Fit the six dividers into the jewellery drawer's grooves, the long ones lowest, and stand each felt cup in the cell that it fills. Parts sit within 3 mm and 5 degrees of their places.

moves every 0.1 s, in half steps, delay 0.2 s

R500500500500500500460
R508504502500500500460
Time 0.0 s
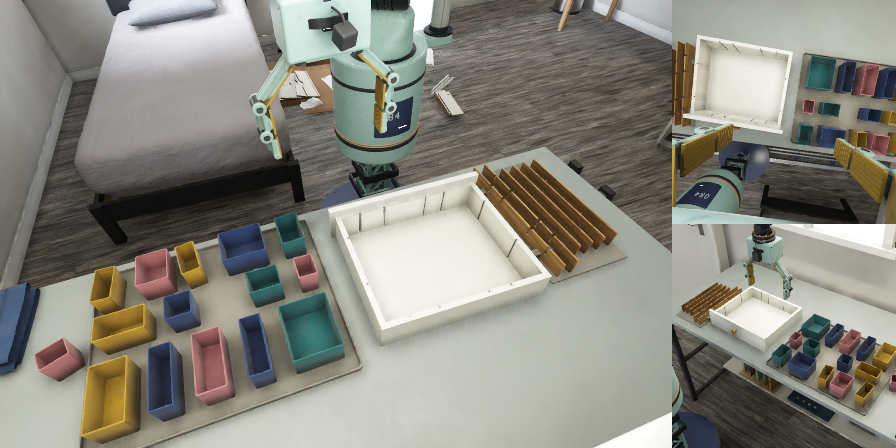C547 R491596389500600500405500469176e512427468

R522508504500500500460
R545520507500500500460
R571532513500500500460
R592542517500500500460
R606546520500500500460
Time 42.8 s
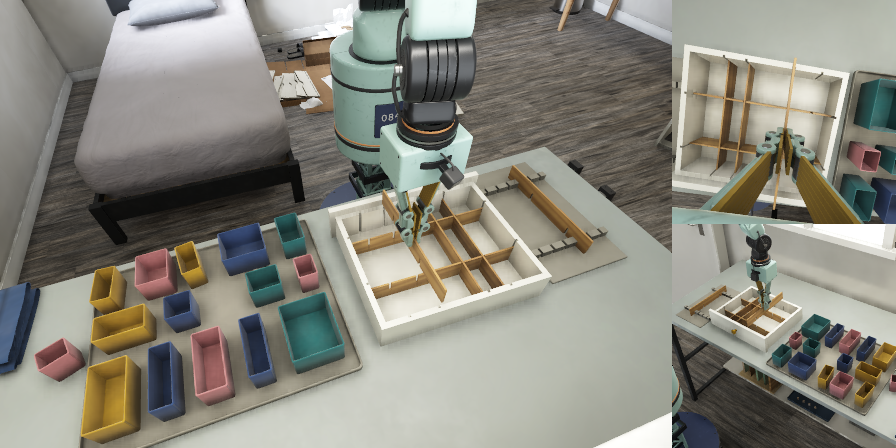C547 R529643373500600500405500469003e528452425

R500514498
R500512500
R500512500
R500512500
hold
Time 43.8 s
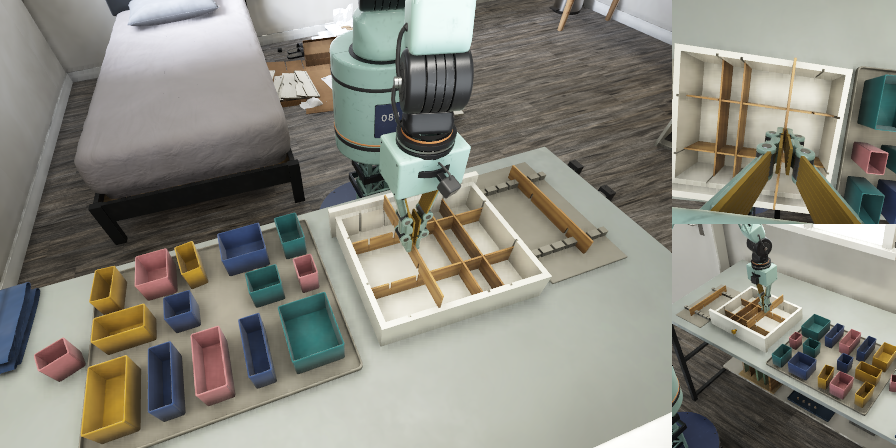C547 R529647373500600500404500472003e529455422

R500546500
R500546500
R500542500
R500530500
R500520500500500500510
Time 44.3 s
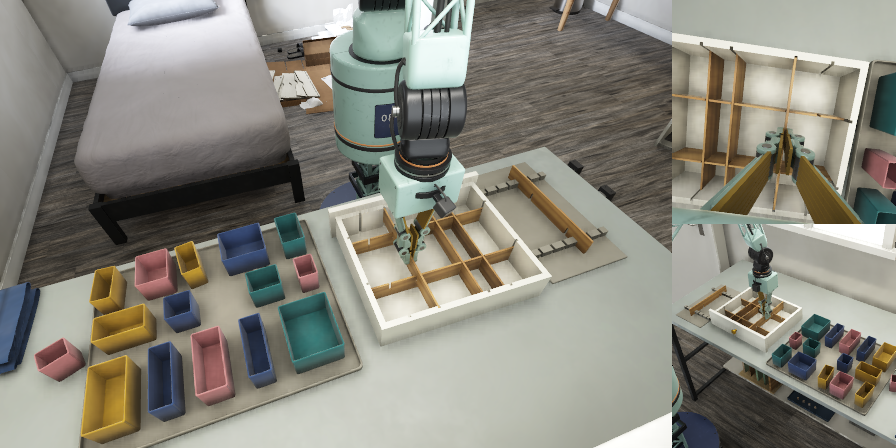C547 R529659373500600501404500472003e529463415

R500510500500500500507
hold
hold
hold
hold
hold
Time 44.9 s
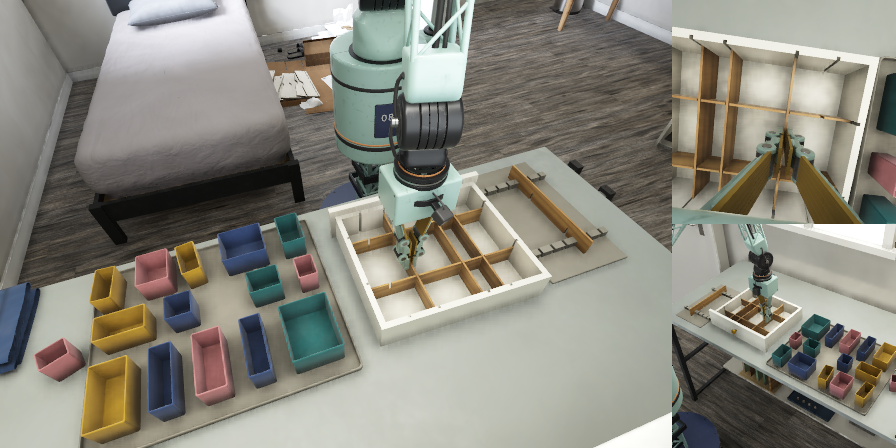C547 R529663373500600500404500472003e529466411

hold
hold
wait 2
R500486500
R500466500
R502436502
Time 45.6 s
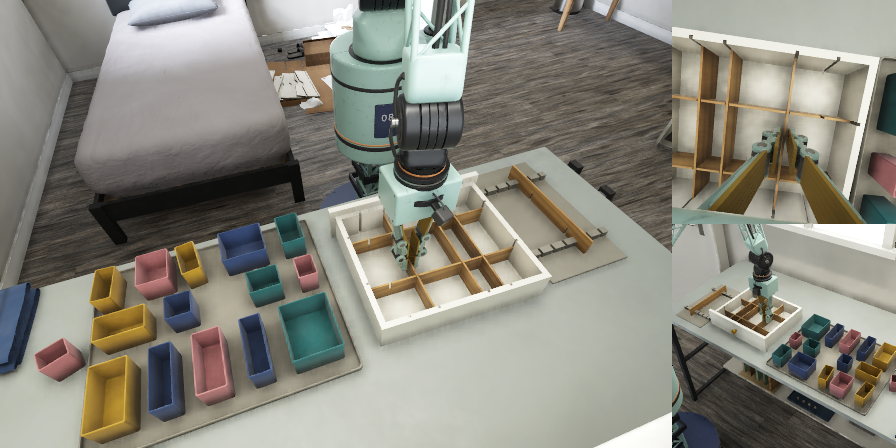C547 R529663373500600500404500472013e529466411

R509416504
R543422519
R579444535
R605472544
R612488550
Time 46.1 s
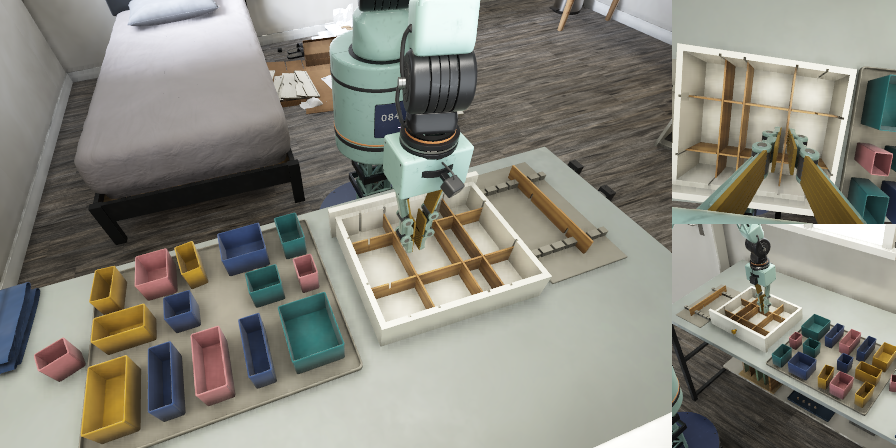C547 R535645376500600499404500472013e535452426

R614498550502498498500
R614502552
R614502552
R614502552503498496500
R614500552
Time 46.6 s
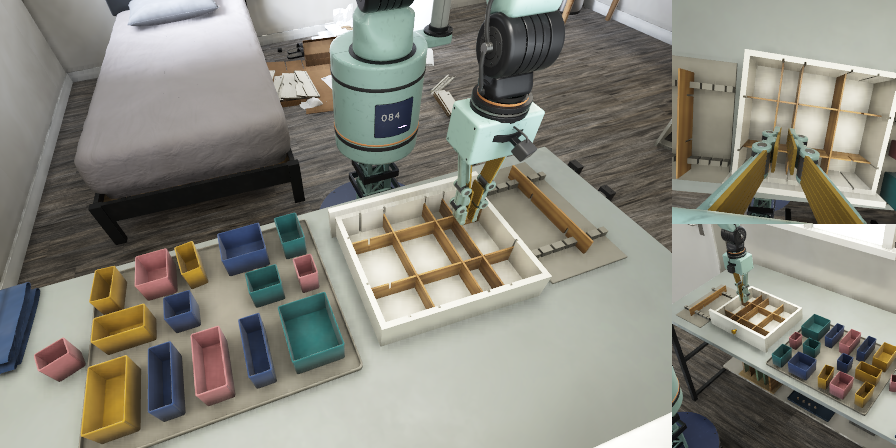C547 R562642387499600499404498471013e552449433

R616502550501498496500
R616502550
R614502550
R612508550
R606518548503498495500
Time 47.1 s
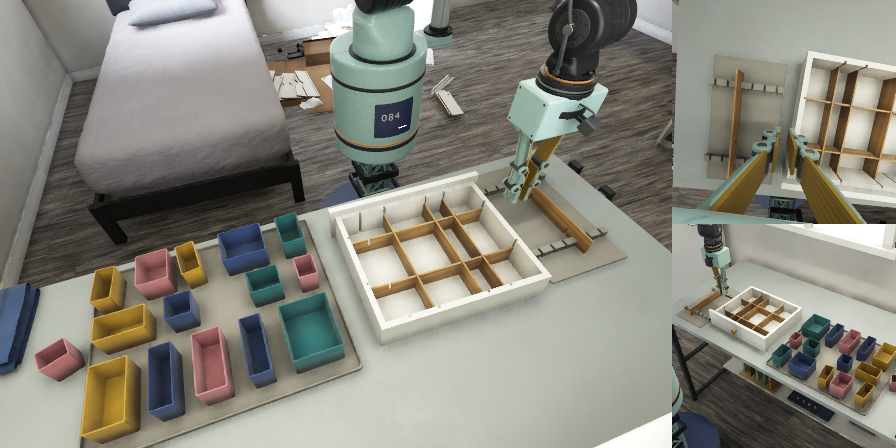C547 R593642401498600499405498470013e574448442

R584534538
R556546526
R530544512
R511532506
R502516500
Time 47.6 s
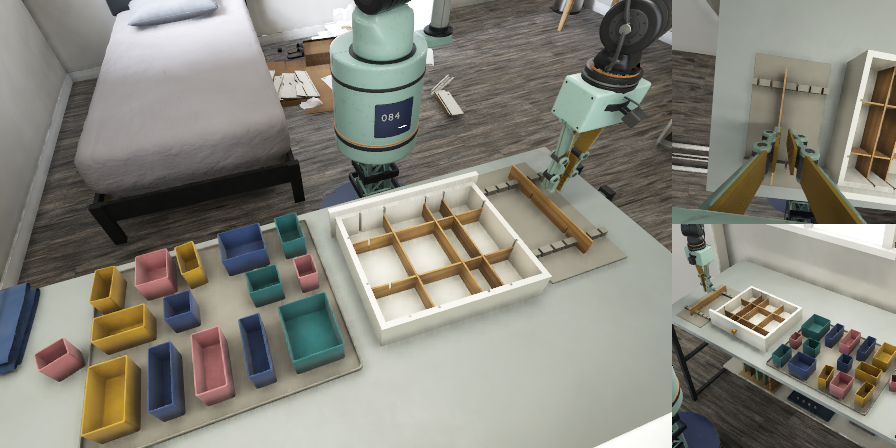C547 R617648411498600499405498469013e593453446

R500506500
hold
hold
R500512500
R500522500
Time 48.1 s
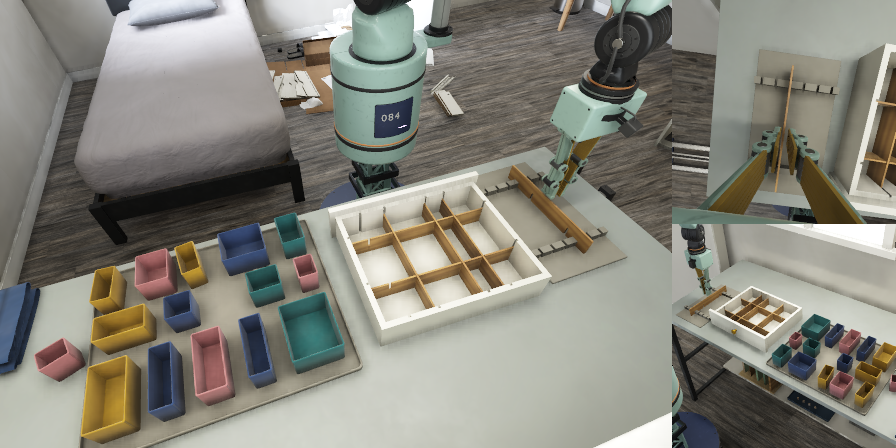C547 R618653412500600500405500469013e595456443

R500536500
R500540500
R500536500
R500524500
R500510502
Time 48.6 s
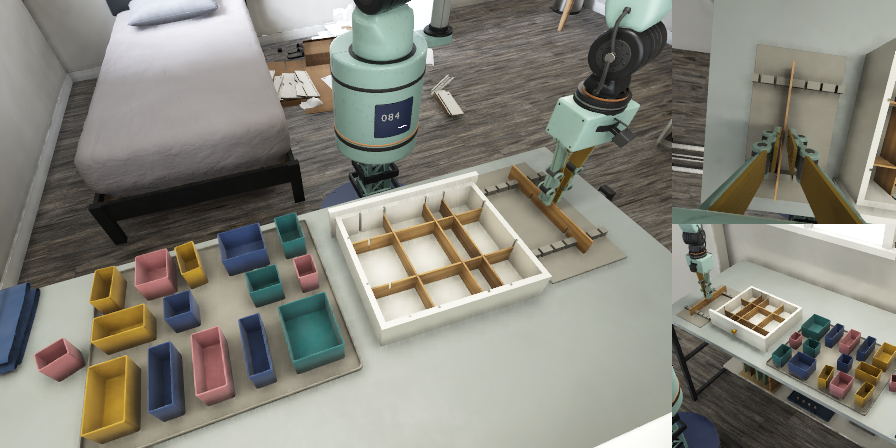C547 R618661412500600500405500469013e599463438

hold
hold
R500498500500500500487
hold
R500500500
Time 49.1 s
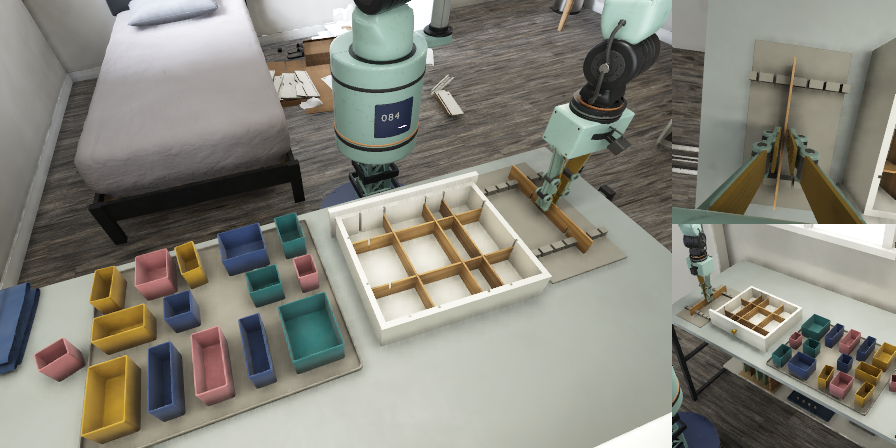C547 R618663412500600500405500469013e599464437

hold
hold
hold
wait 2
R500484500
R500464500
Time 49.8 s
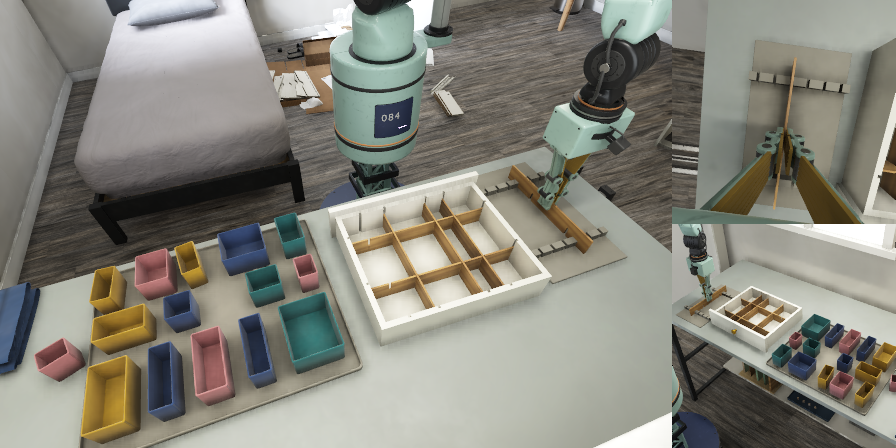C547 R618663412500600500405500469003e599464437

R496430499
R489406494500504500500
R459402483502522500500
R429420469502546500500
R406452460502566500500
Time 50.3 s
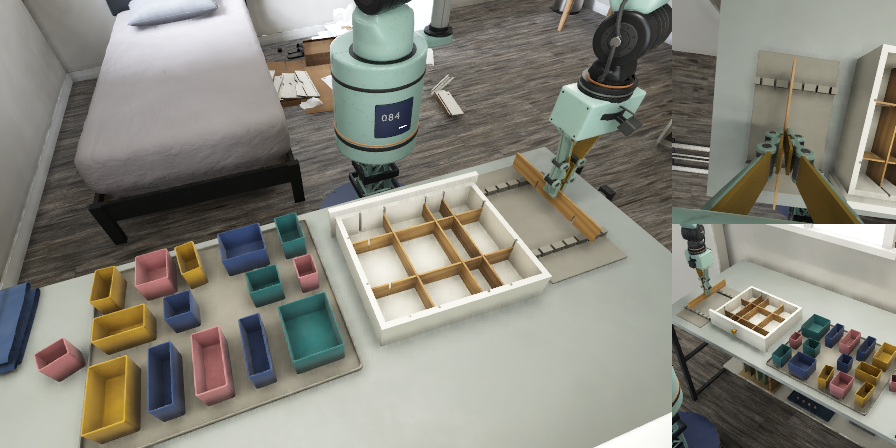C547 R617649412501600499405500470003e592454445

R397478456502576502500
R401498457501582504500
R408502461501584504500
R414502462499584506500
R416500462499582506500
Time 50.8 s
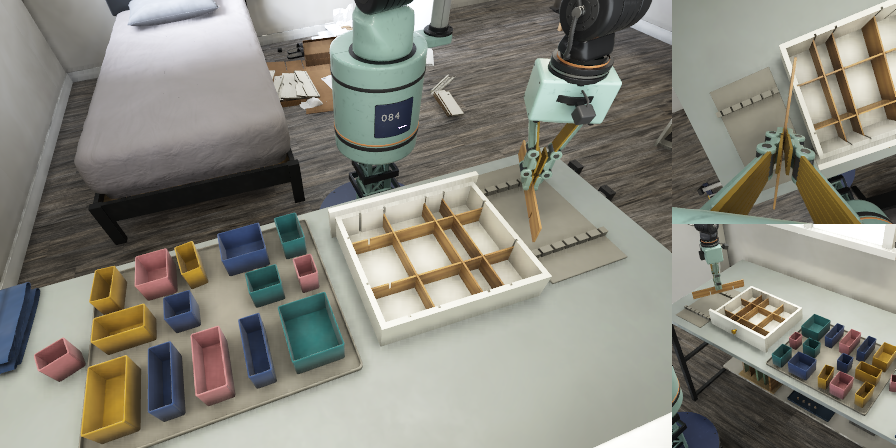C547 R594637402502600501404502529003e570445445

R419500465499582504500
R421502467499584504500
R423502468499584504500
R423500468499582504500
R421500467499582504500
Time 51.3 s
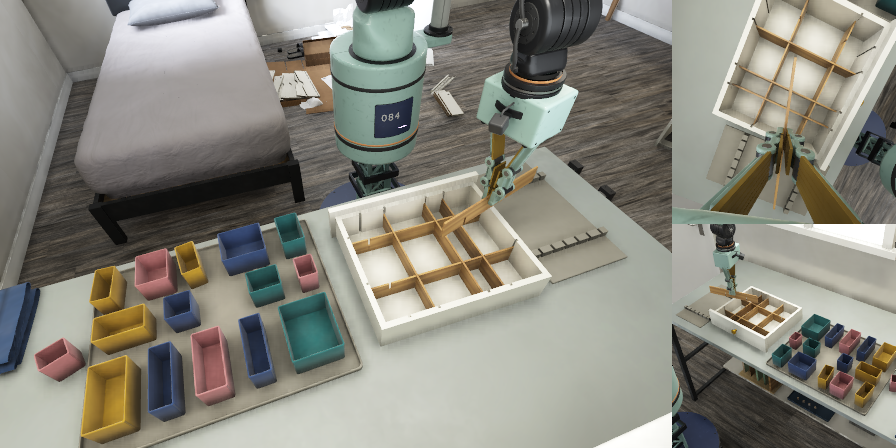C547 R572637393502600501452500588003e556445439

R421502465499584504500
R421502465499584504500
R417502465499582504500
R413502464499582504500
R410502461499582504500
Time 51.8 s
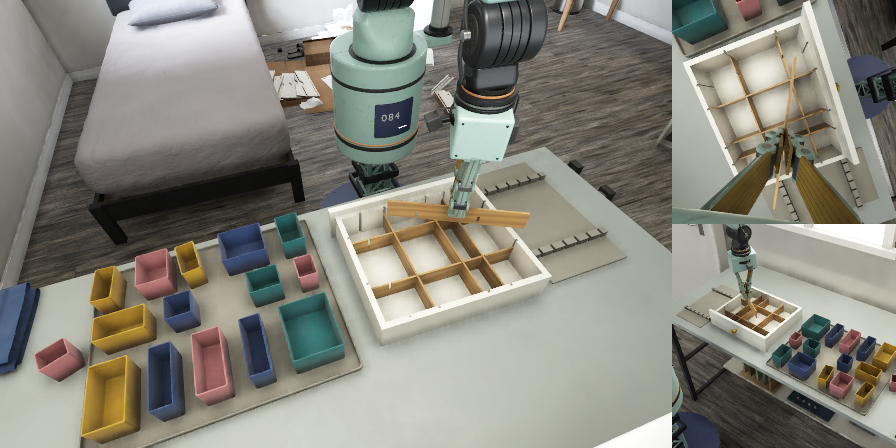C547 R549637383501600501535499594003e539446433

R401504457499582504500
R395506456499578504500
R404512460497564504500
R423520468497546504500
R455528481497524505500
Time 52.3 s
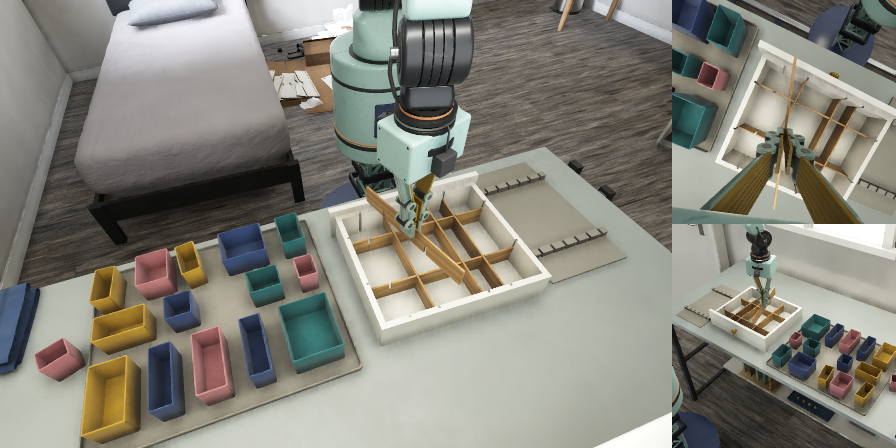C547 R525637373502600501586498550003e526449429

R481528492499508504500
R496518497
hold
hold
hold
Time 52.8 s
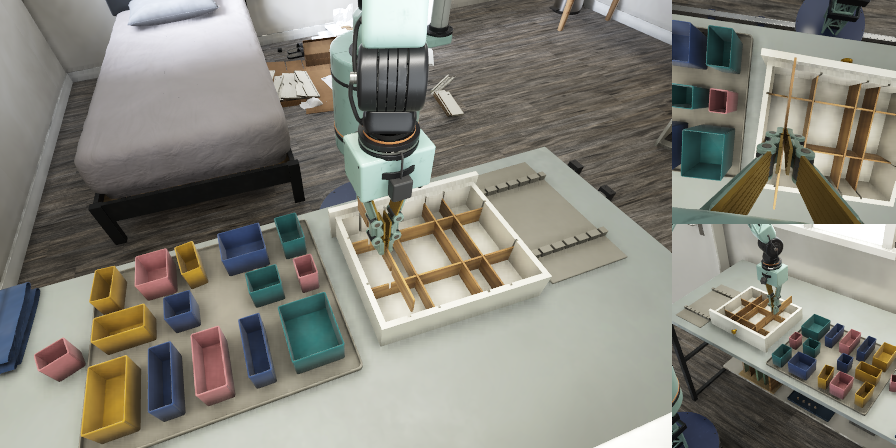C547 R514643369501600500595499530003e519454424

R500504500500502500500
R500508500500504500500
R500512500
R500512500
R500514500
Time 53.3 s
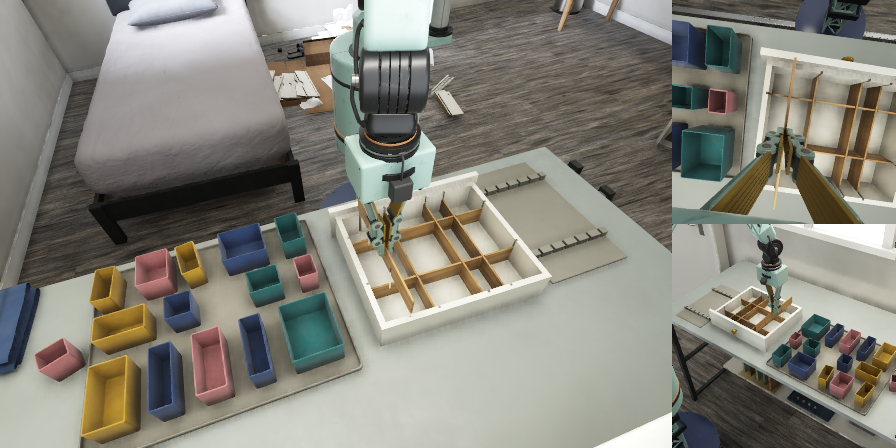C547 R514644369500600500596500529003e519455423

R500514500
hold
R500502500
hold
hold
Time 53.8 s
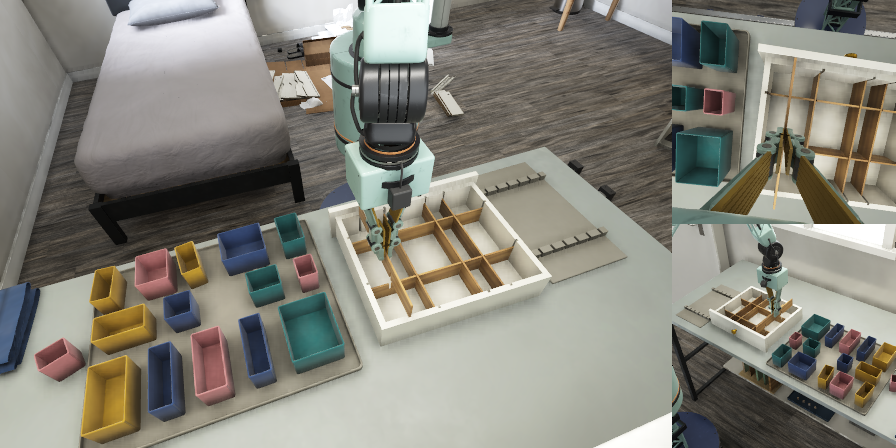C547 R514647369500600500596500529003e519457421

R500512500
R500528500
R500542500
R500546500
R500546500
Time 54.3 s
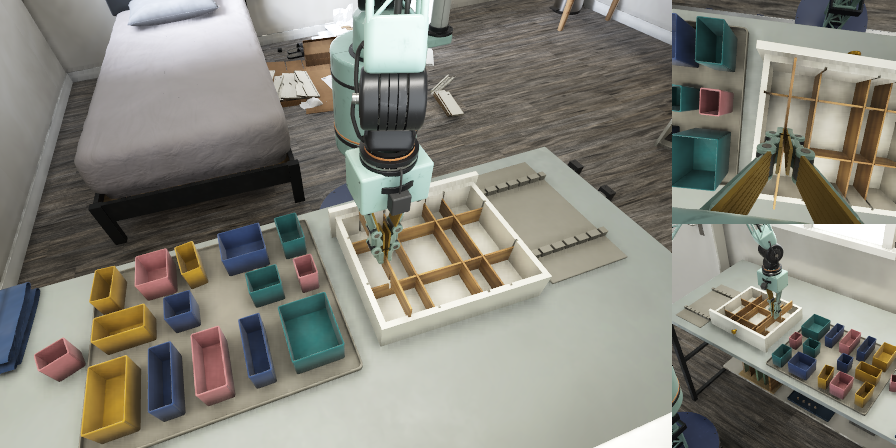C547 R514652369500600501596500529003e518460417

R500542500
R500530502
R500520500498500500510
R500510500500500500507
hold
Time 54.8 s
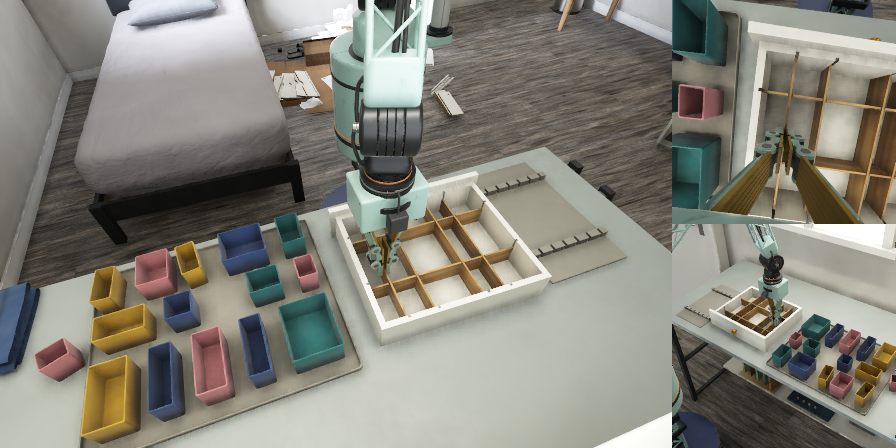C547 R514662369500600500596500529003e518467411

hold
hold
hold
hold
hold
hold
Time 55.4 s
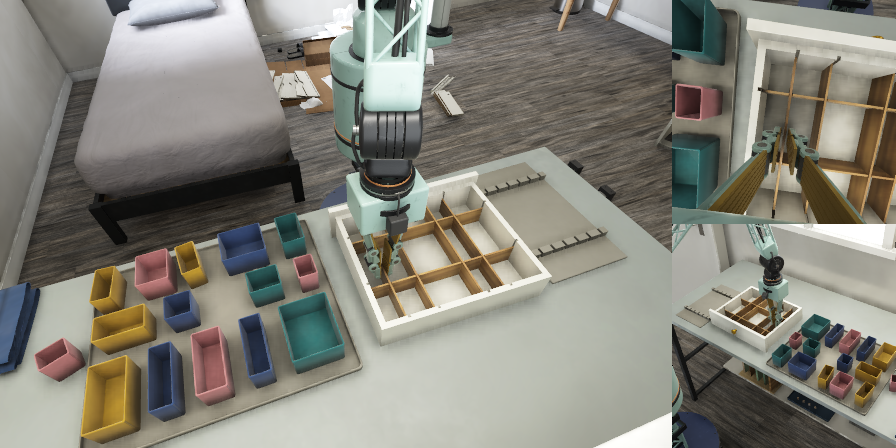C547 R514663369500600500596500529013e518468410

hold
R500486500
R500466500
R498432500
R489412496
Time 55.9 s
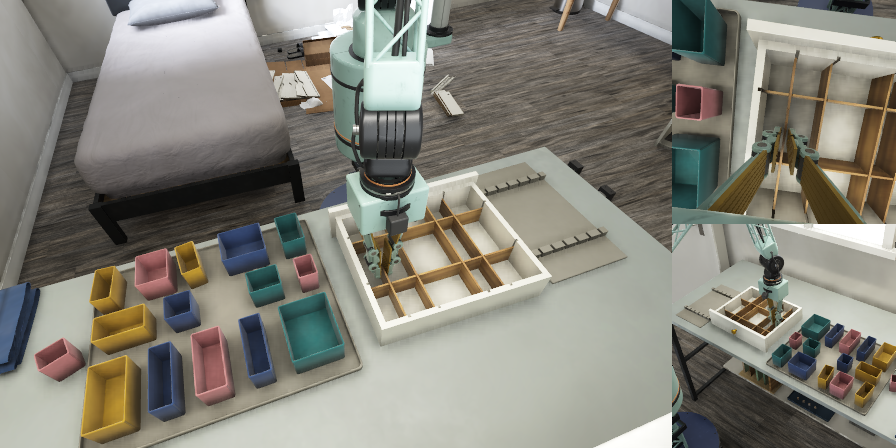C547 R514661369500600500596500529013e518465412

R450420486500490500500
R410448471500478500500
R385476462502470500500
R379490461502464500500
R377500461500460500500
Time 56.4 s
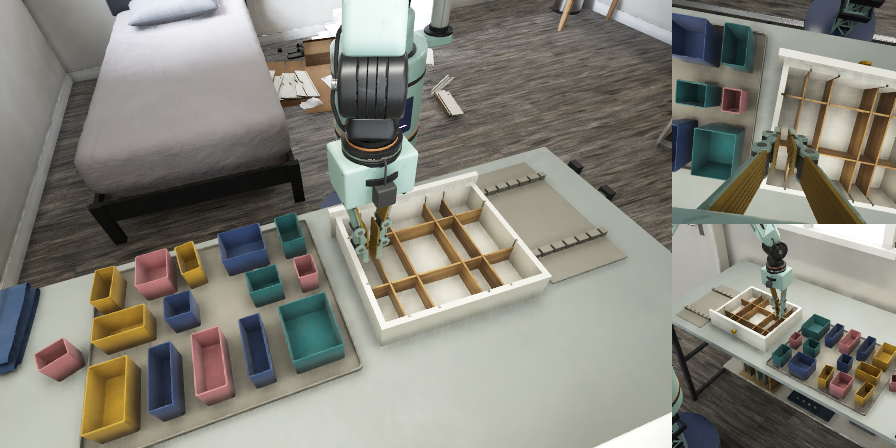C547 R504643366500600499593500536013e513456423

R375502462500456502500
R375500460499452504500
R375502460497450504500
R375504460497448504500
R375502462497446504500
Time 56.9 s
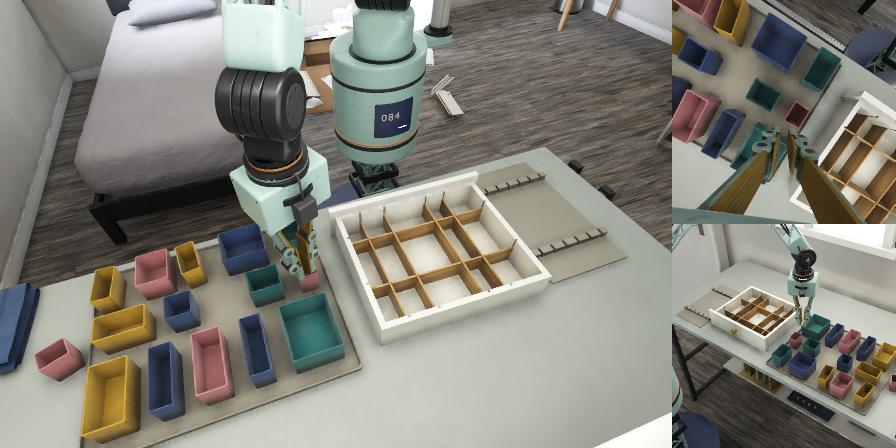C547 R472642355502600501572498569013e492462421

R375502460497446504500
R375502462497444505500
R375502460497444505500
R377504461497444504500
R375502460497446504500
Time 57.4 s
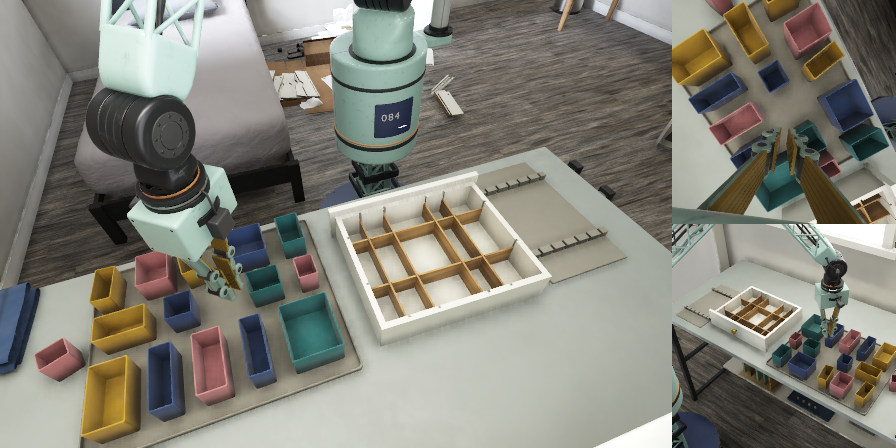C547 R436642344502600501525499597013e469475418

R375504460497446504500
R377502461497448505500
R377504461497452505500
R375502460497454504500
R375504460497456504500
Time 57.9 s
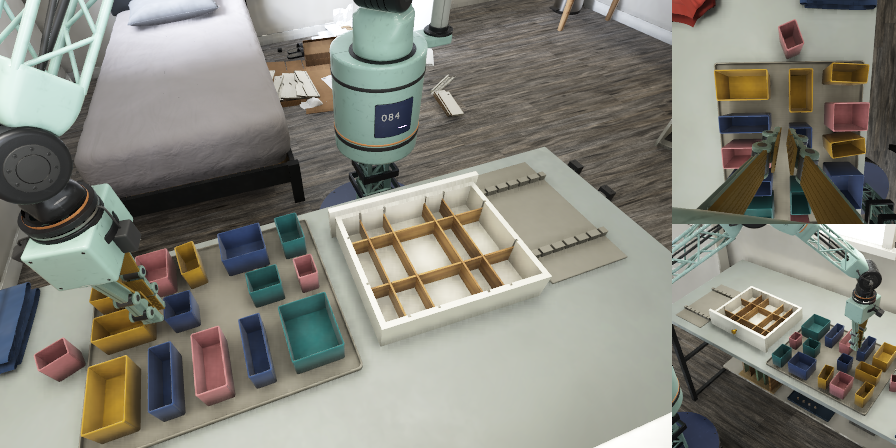C547 R406642335502600501479499598013e455488415

R377506461495460503500
R383510462495466505500
R399518467497474505500
R422524474497482505500
R453528482497490505500
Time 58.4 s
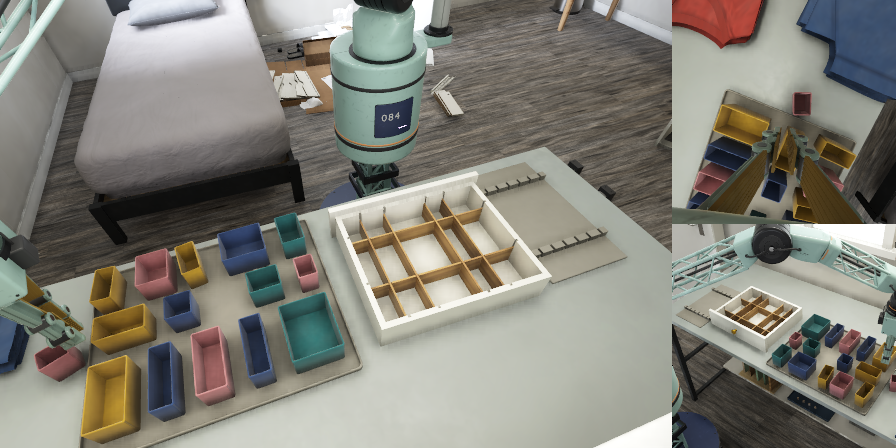C547 R373642325502600501444500583013e438513411

R478526489
R493518494497500504500
hold
hold
hold
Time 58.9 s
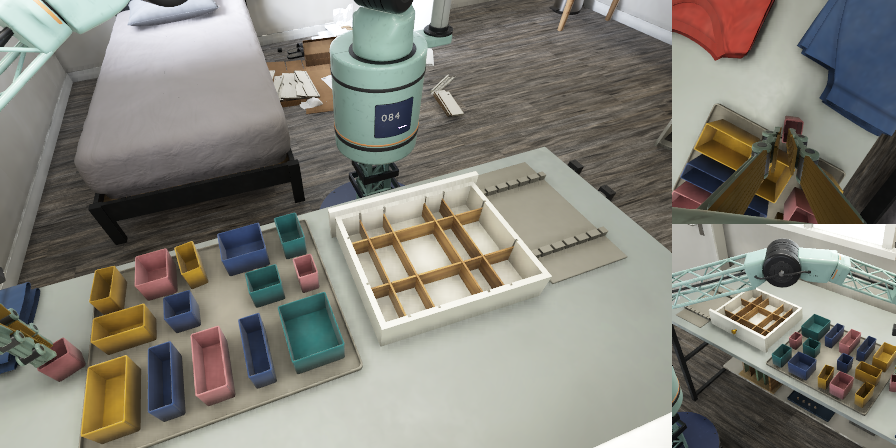C547 R362648321501600501437500577013e431529409

R500510498
R500522498
R500538498
R500542500
R500536500
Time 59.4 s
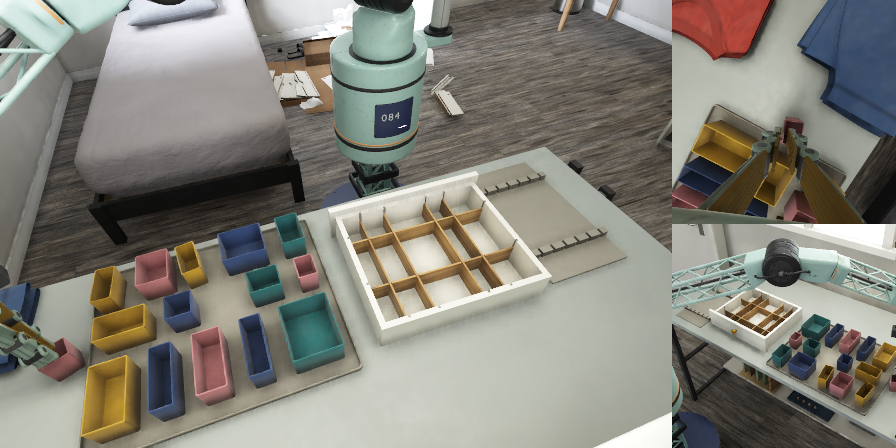C547 R362650321500600500437500577013e431529409

R500522500
R500510500
hold
hold
R500500500500500500487
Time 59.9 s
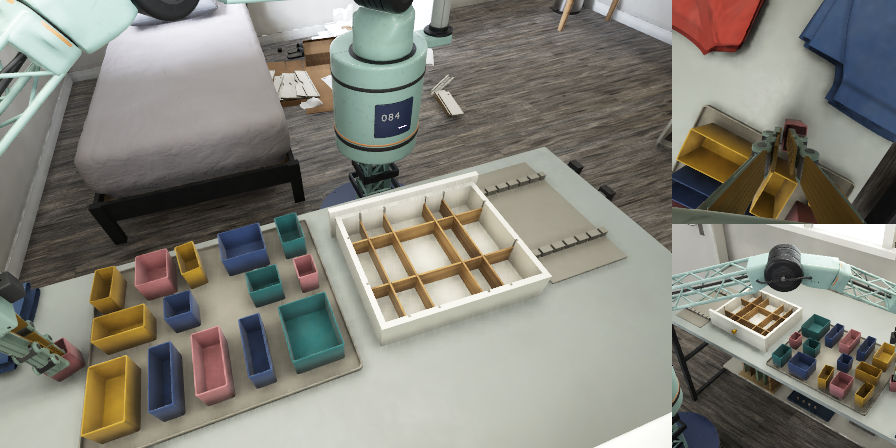C547 R362658321500600500437500577013e431533408

hold
hold
hold
hold
hold
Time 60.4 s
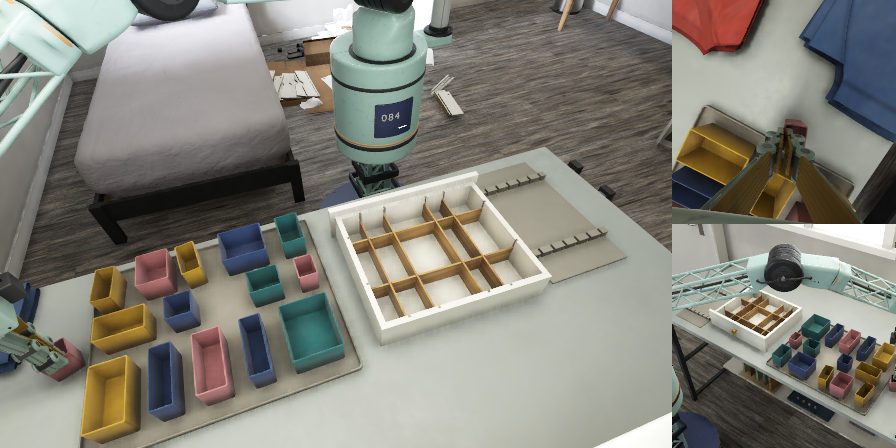C547 R362658321500600500437500577002e431533408

R500484500
R500464500
R502428500
R506404501
R530402514500496498500
R554416527502490498500
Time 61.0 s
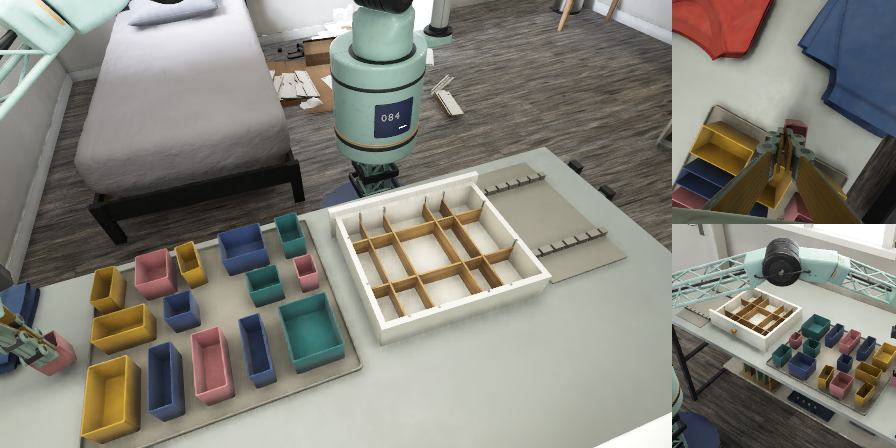C547 R362648321500600500437500577002e432528409

R576442540502486500500
R590468547502482498500
R601490553502480498500
R611496557505476497500
R617496559505474497500
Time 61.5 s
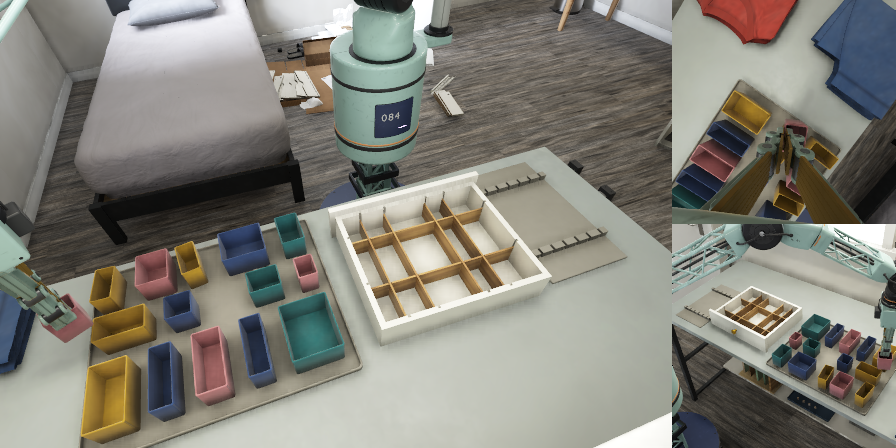C547 R380632330499600498428500569002e443498416

R617500559505472497500
R616500561505470497500
R616500561505468497500
R616500561505468495500
R614500560505468495500
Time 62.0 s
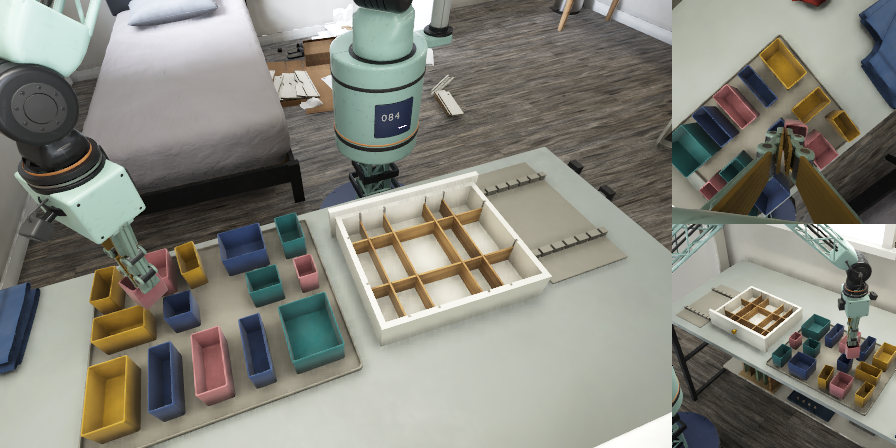C547 R411631346498600498413499549002e460473425

R614500560505466497500
R617500559505466497500
R617500559505468497500
R617502559503468496500
R617502559503468496500
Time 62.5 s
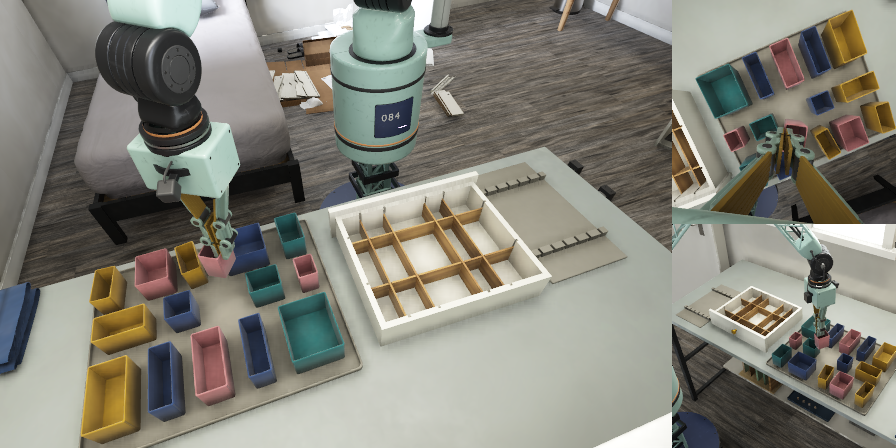C547 R443631362498600498402498520002e477458432

R617500559505468497500
R617500559505470495500
R615500558505472495500
R615502558503476496500
R617502559503478496500
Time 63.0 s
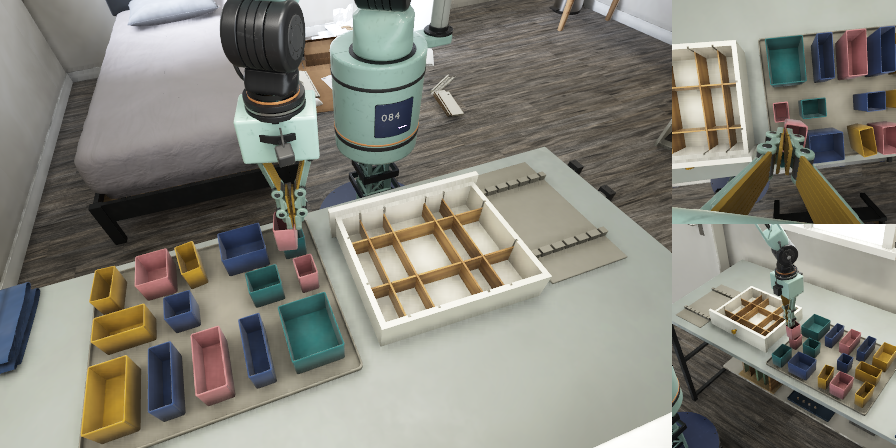C547 R474631379497600499400497491002e495447438

R607504555503480496500
R588508547503484495500
R565514534503490495500
R539518518
R519516508
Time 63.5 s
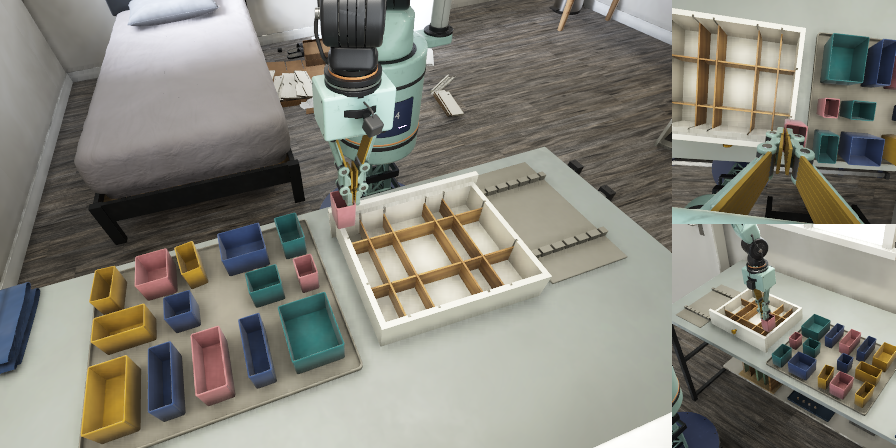C547 R502632393497600498404497473002e512440443

R506510501503500496500
hold
R500500498
hold
R500504500
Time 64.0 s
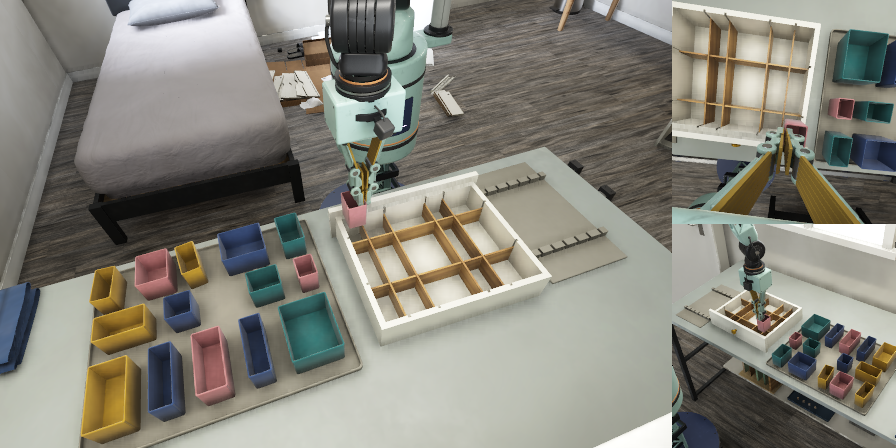C547 R506634395499600500404499472002e514441441

R500512500
R500522500
R500526500
R500530498
R500534500
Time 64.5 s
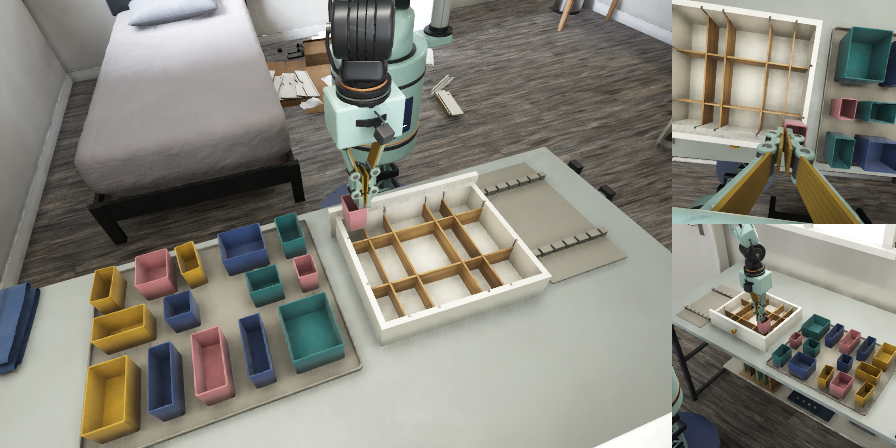C547 R506638395499600500404499472002e513443439

R500542500
R500552500
R500554498
R500546500
R500534502
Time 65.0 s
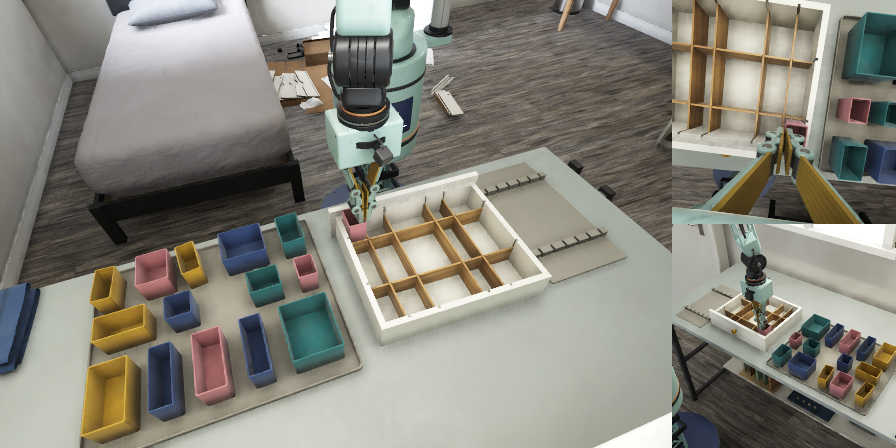C547 R506649395499600500404500472002e512450429

R500524500
R500514500500500502510
R500506500500500502507
hold
hold
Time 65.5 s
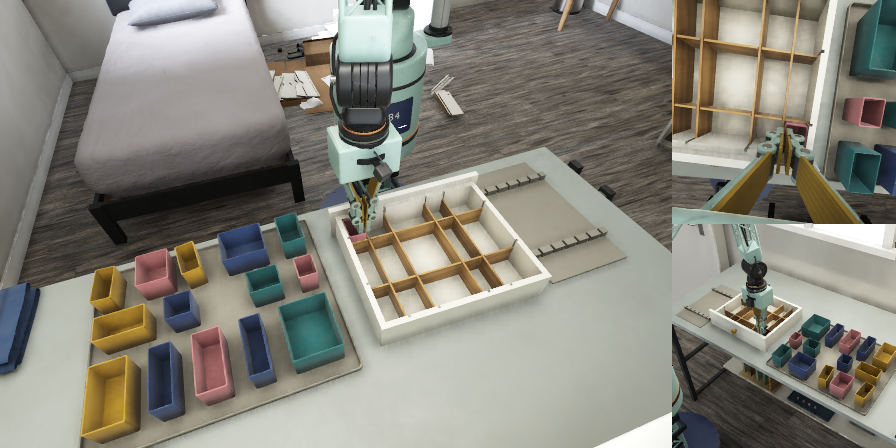C547 R506657395499600500404499472008e511457421

hold
hold
R500484500
R498466500
R482444496
R459434490
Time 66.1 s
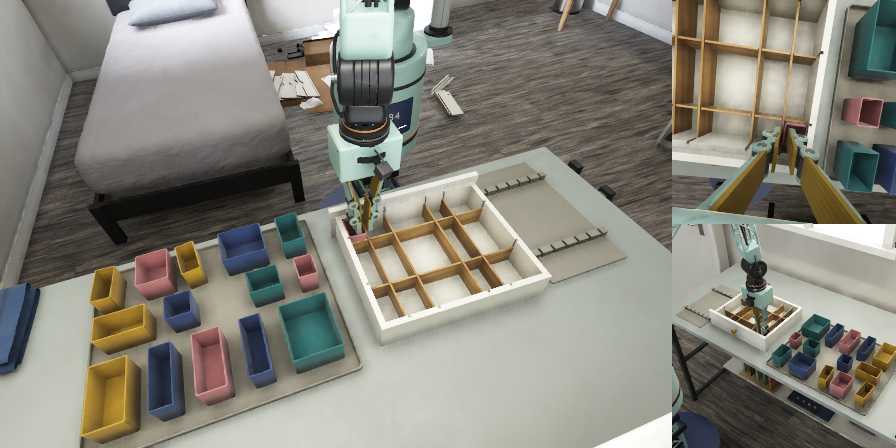C547 R506654394499600500404499472013e511456422

R422448482
R393472474
R378492469
R375498470
R375502470500502502500
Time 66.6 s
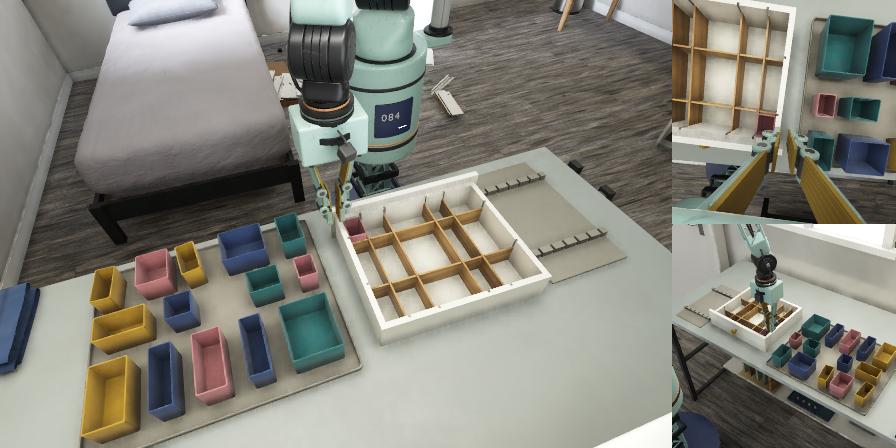C547 R484642389500600500404500472013e498449434

R373502470
R373500470
R375502470
R375504470499502504500
R375502470
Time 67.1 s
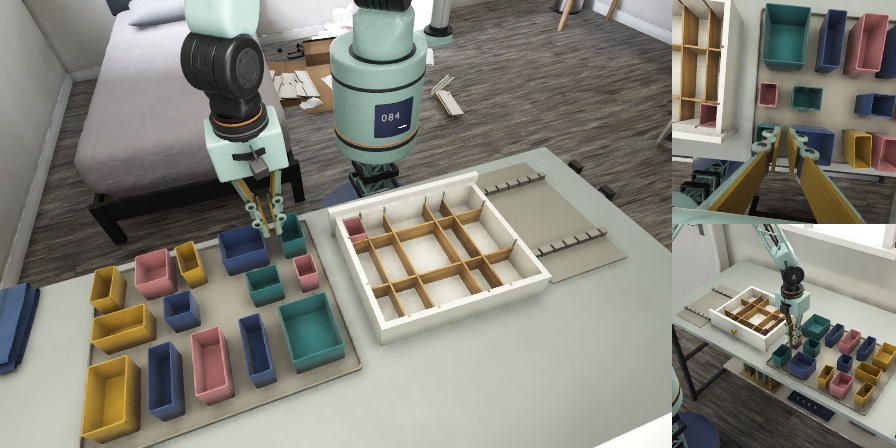C547 R454642382501600500404501473013e481454434

R373504470
R375502470
R375502470
R373502470499502504500
R373504470
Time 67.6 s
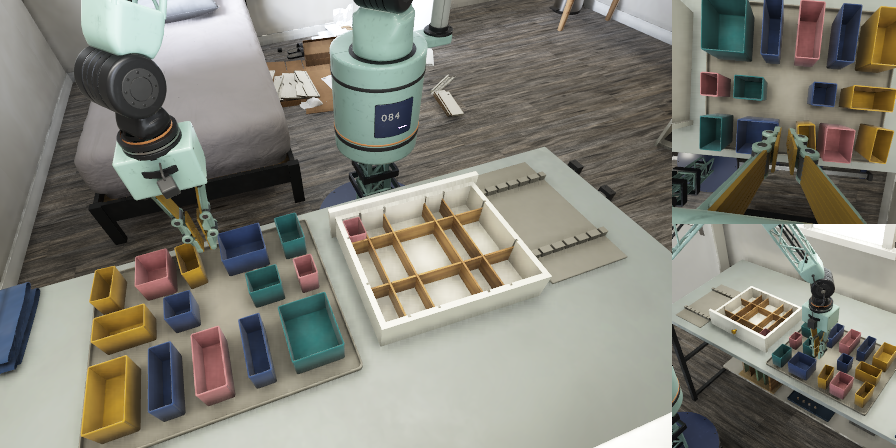C547 R421642374502600501404502474013e463463434

R375504470
R377504471
R379508471
R399514475
R422518480
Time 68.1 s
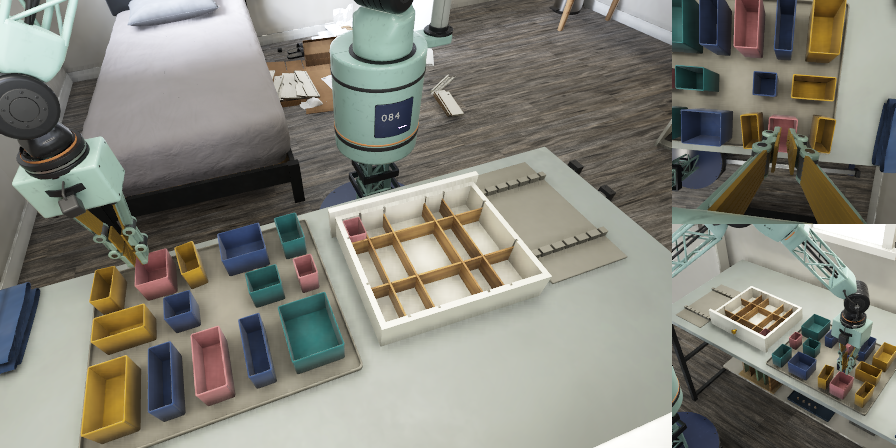C547 R388642367502600501403502474013e445477432

R451522488
R475524495
R492516498
hold
hold
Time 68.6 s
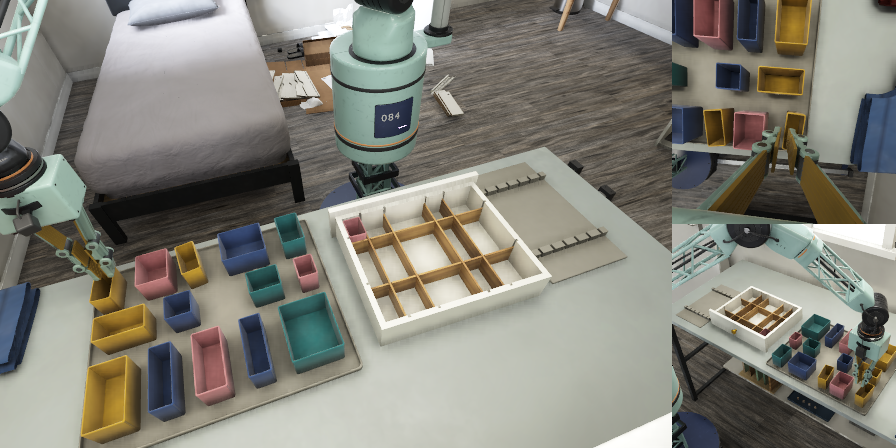C547 R373647363501600501403502474013e435489430

hold
R500512500
R500524500500502500500
R500538500
R500542500
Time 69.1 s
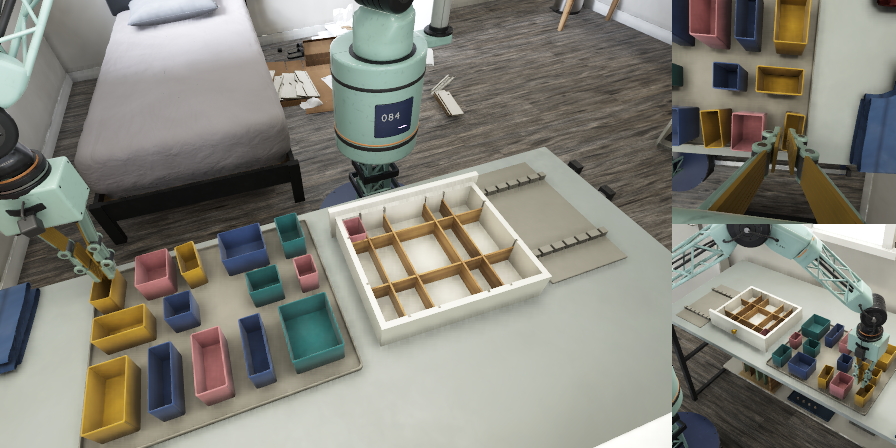C547 R373648363500600500403500475013e435489430

R500536500
R500524500
R500510500
hold
hold
